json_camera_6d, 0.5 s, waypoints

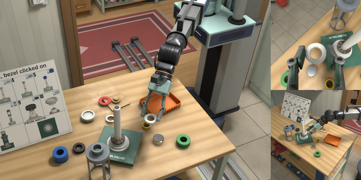R 56 90 1177, -29 95 -8, -93 -26 28, 45. Camera 1021, 1 -75 -66
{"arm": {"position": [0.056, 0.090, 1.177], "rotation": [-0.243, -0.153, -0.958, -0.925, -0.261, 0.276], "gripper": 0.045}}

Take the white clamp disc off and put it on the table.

{"arm": {"position": [0.082, 0.212, 1.235], "rotation": [-0.205, -0.137, -0.969, -0.949, -0.216, 0.231], "gripper": 0.037}}
